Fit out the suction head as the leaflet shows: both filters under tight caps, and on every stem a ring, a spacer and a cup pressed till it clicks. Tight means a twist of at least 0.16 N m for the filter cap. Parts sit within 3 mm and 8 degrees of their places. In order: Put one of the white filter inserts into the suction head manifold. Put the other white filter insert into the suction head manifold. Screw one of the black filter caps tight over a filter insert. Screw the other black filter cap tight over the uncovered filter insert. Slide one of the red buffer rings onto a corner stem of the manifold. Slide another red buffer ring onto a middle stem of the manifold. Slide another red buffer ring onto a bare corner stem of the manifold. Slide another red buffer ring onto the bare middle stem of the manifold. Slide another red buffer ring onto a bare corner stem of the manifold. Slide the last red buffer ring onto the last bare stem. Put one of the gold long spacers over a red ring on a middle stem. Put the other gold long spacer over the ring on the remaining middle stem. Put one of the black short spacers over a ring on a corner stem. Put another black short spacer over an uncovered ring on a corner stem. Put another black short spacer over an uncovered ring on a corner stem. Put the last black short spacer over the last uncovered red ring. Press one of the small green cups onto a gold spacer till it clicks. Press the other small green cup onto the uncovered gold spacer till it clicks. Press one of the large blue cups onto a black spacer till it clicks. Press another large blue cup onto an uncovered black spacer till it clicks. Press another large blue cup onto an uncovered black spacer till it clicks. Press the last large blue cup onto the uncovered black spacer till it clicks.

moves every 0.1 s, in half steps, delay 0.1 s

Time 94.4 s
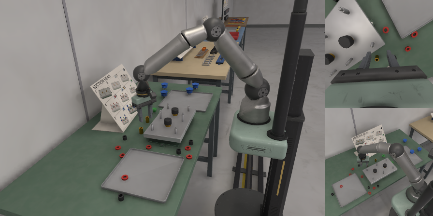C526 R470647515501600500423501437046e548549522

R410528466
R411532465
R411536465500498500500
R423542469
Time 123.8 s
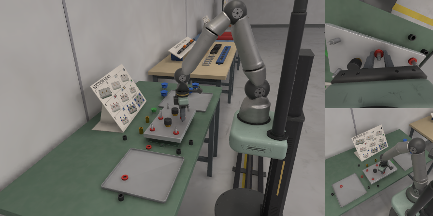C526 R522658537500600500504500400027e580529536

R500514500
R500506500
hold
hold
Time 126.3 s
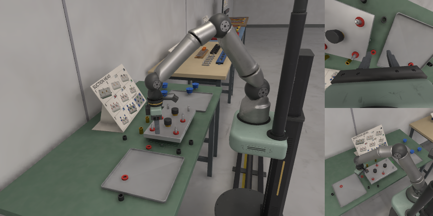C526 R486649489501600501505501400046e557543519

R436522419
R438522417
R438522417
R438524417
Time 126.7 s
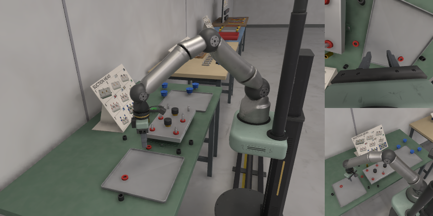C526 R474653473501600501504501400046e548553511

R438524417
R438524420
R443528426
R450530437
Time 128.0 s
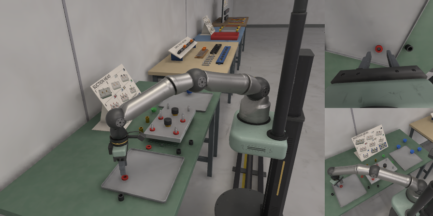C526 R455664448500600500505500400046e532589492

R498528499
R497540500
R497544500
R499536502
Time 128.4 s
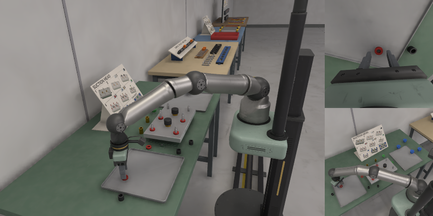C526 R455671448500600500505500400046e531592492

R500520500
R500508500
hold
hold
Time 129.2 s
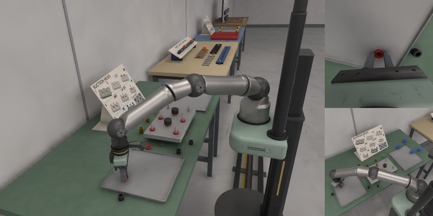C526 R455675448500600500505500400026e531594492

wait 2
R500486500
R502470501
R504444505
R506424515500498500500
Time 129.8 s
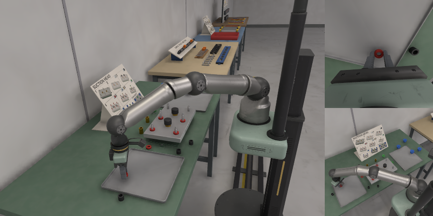C526 R455670448500600500505500400026e531592492

R513414535500494500500
R521418554500490500500
R528436575498490499500
R535458590500490497500
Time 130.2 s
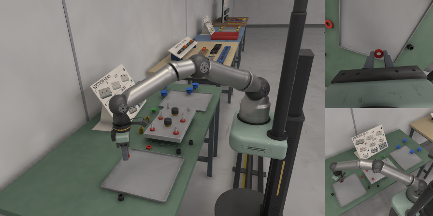C526 R459651460499600500511500401026e537570502

R537478599501490498500
R539488600500490500500
R539492600500492500500
R537492599501492498500
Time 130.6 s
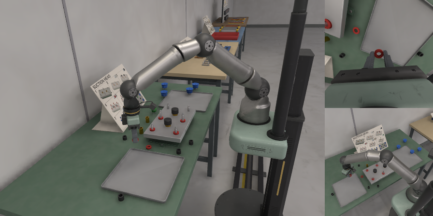C526 R468648482499600499518499402026e545554515

R539494600501492498500
R538494602501492498500
R538492602500492500500
R539492600500492500500
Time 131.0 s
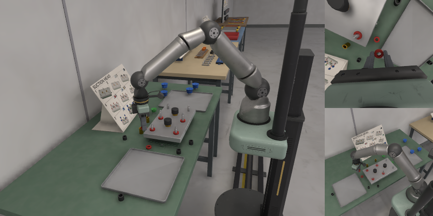C526 R475647501500600500523500403026e551547524

R539494600501492498500
R538494602501490498500
R538494602501490498500
R539494600500492500500
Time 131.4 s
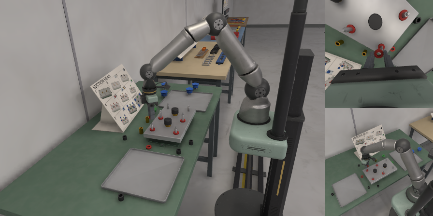C526 R484645527500600500531500405026e561539536

R539494600500492500500
R539492600500492500500
R539492600503492500500
R539494600503492500500
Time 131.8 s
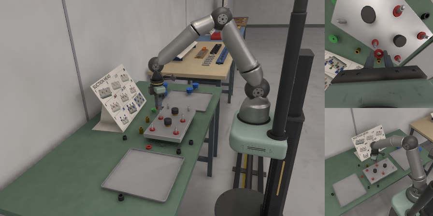C526 R492644546500600500536500407026e567536542

R538496602500494500500
R537498599500494500500
R535502592
R530506579501496498500
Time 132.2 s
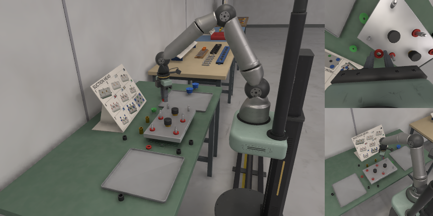C526 R500643568499600500541500409026e573534549

R518514549
R507518518
R500516503
R500510500
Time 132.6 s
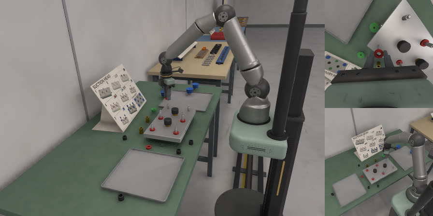C526 R503646577500600500542500409026e573534553

hold
hold
hold
R500510500
R500520500
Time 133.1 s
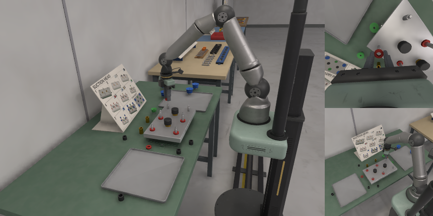C526 R503647577500600501542500409026e573534553

R500528500
R501530498
R501528498
R500526500
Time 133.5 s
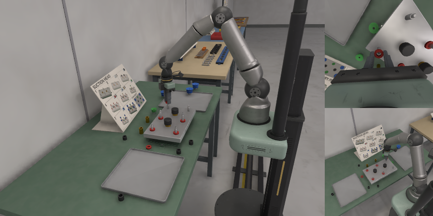C526 R504652577500600501542500409026e570536555

R500528500
R500532500
R500526500
R500516500
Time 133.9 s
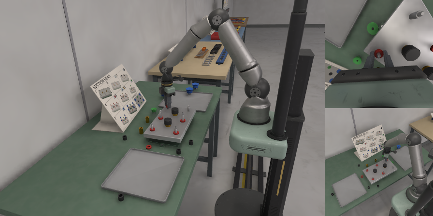C526 R504659577500600500542500409026e567538556

hold
R500502500
hold
hold
R500500500500500500515
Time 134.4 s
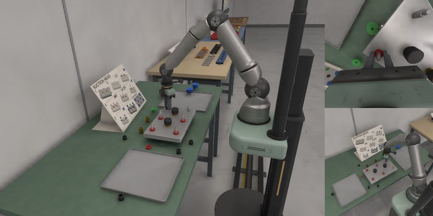C526 R504661577500600501542500409026e566539557

R500500500500500500514
hold
hold
R500492500
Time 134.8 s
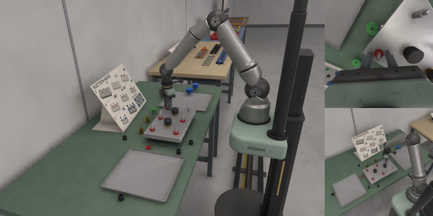C526 R504661577500600501542500409040e566539557

R500480500
R498458493499496502500
R495434484500494500500
R486422462500490500506
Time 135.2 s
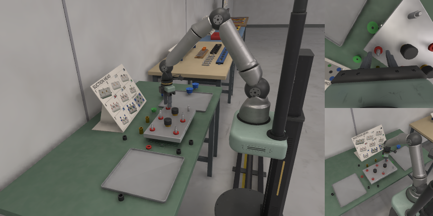C526 R503654576500600500544500410040e568537556

R476430436500484500500
R470448417500482500500
R466468403500482500500
R463482396498484499500
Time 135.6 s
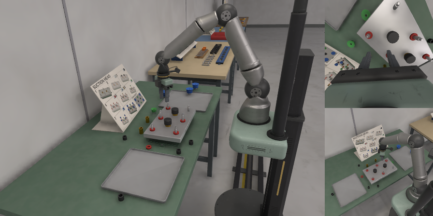C526 R497640558499600501555501417046e573533547

R462490395498484499500
R463492396500484500500
R463494396500486500500
R463496396500486500500
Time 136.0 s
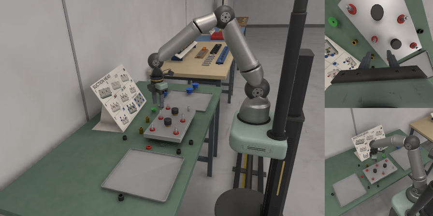C526 R489638535500600500565500424046e568535541

R462494395500484500500
R465504398500482500500
R464524402499480502500
R469550416499480502500
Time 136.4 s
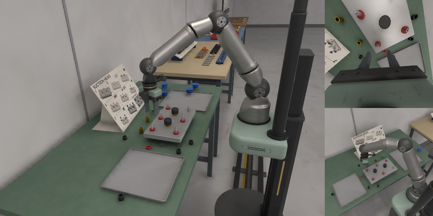C526 R481640512500600500574500433046e559540534

R475576433498480499500
R486590456500484500500
R491594478499490502500
R497576490
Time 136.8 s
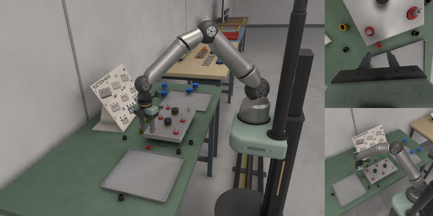C526 R478655502500600500581500442046e550547531

R498548499
R500524500
R502512501
R500506500
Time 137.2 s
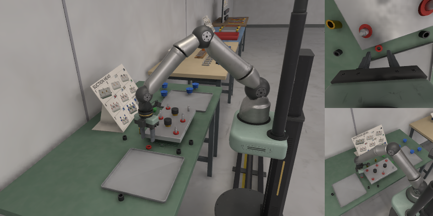C526 R477665501500600500582500443046e545552530

R500502500
hold
hold
hold
R500512500
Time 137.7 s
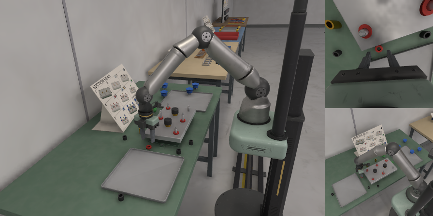C526 R477666501500600500582500443046e544553530

R500526500
R500540500
R498544499
R498534499
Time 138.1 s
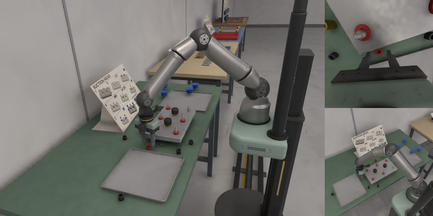C526 R477672501500600500582500443046e542555529

R500520500
hold
hold
R500500500500500500460
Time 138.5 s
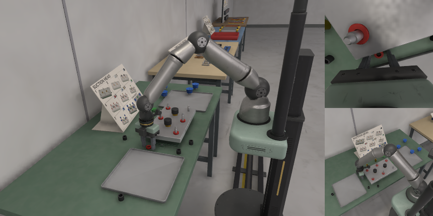C526 R477676501500600500582500443046e540558529

R500500500500500500460
R500500500500500500472
hold
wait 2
R500486500
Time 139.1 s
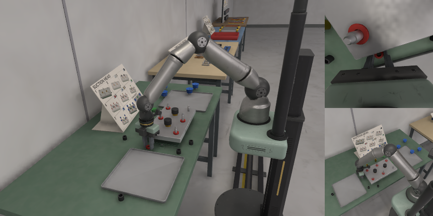C526 R477676501500600500582500443027e540558529

R500470500
R500446500
R500426500
R502408501
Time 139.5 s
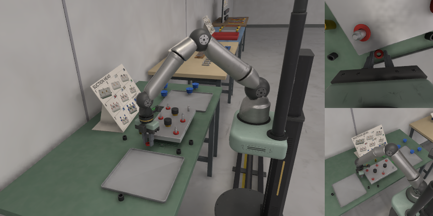C526 R477669501500600500582500443027e543554529

R505400506
R517404521
R534416538
R549440558
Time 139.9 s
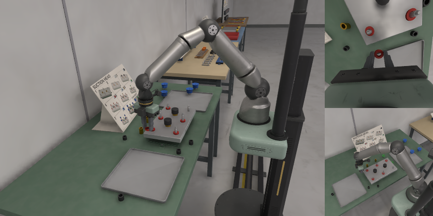C526 R479649503499600500582500443027e553545532

R559464571
R567486577
R569498578
R569504581
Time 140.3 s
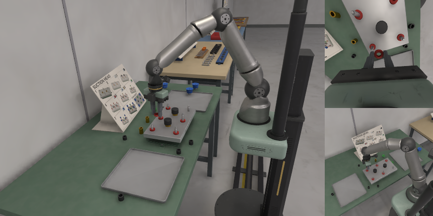C526 R491639518499600499582500443027e567535538

R569504581
R569504581
R568504579
R568504579
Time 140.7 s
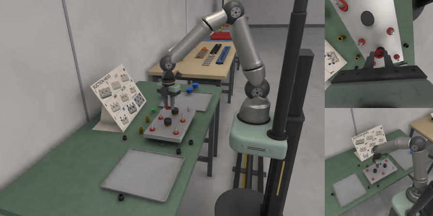C526 R507640536499600499582500443027e581529541

R569504578
R570504579
R568506579
R561510572
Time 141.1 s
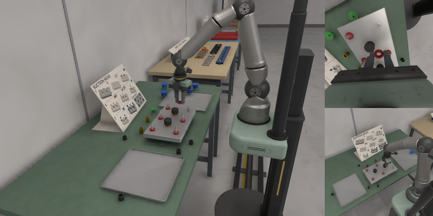C526 R522641553499600499582500443027e592526542

R552516560
R530520536
R512520514
R502514501
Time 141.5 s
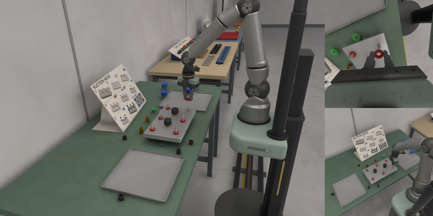C526 R532644566499600499582500443027e596525543

R500508500
hold
hold
hold
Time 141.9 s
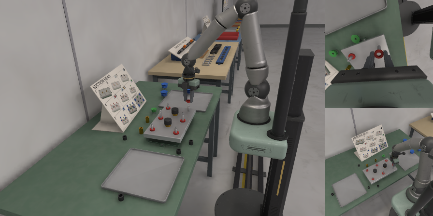C526 R533647567500600500582500443027e594525544

R501510498
R501520498
R500528500
R500532500
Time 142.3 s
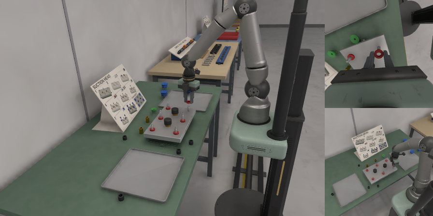C526 R533649566500600500582500443027e593526545

R500530500
R500526500
R500528500
R500532500
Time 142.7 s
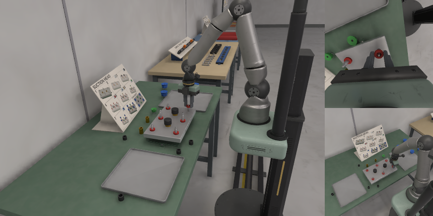C526 R533656566500600500582500443027e587528548

R500526500
R500516500
R500508500
hold
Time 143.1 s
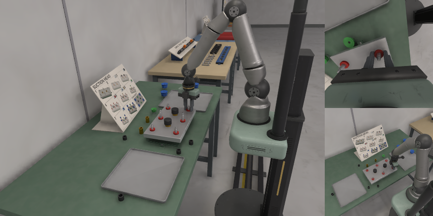C526 R533661566500600500582500443027e584529550

hold
hold
R500500500500500500514
R500500500500500500513
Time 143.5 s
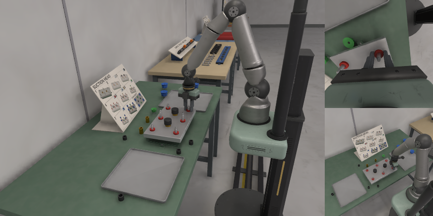C526 R533661566500600500582500443029e584529550

hold
hold
R500494500
R500484500
R496464499
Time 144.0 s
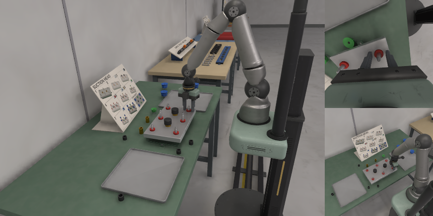C526 R533660566500600500582500443040e585529550

R487442500
R467436500
R439444501
R416464501
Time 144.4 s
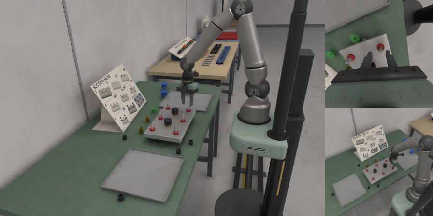C526 R529650566500600500582500443040e590527546

R406490501
R402508500
R402516500
R403520501
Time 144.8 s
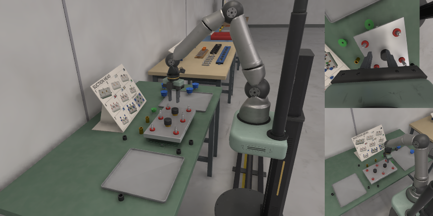C526 R509646566500600500582500443040e579531550

R402522503
R402524500
R404526500
R416534501
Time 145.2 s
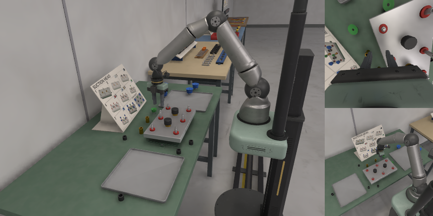C526 R488650566500600499582499443040e562541555

R434546500
R459544501
R483532499
R497518500502500501500
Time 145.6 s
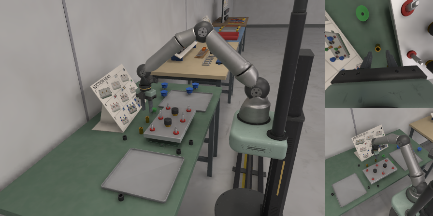C526 R473659566501600499582499443040e549552557

R502510501
R500504500
hold
R500500500
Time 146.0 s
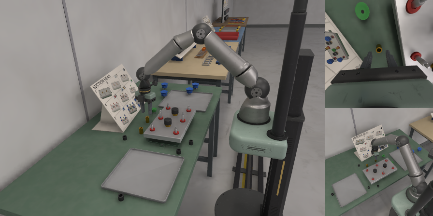C526 R473662566500600500582500443040e548553557

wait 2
R500508500
R500518500
R500528500
R500534500
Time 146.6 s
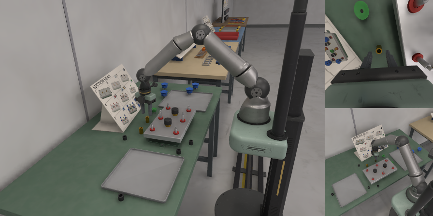C526 R473666567500600500582500443040e546555557

R500534500
R500528500
R500520500
R498514499
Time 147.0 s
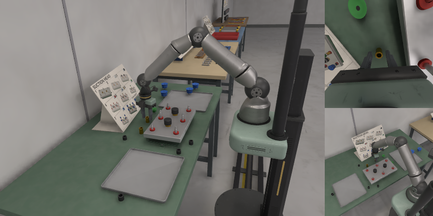C526 R473672567500600500582500443040e544558558

hold
hold
R500500500500500500460
hold
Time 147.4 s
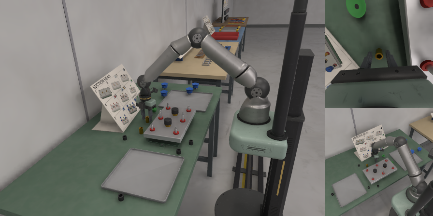C526 R473673566500600500582500443040e544558558

hold
hold
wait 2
R500486500
R503468500
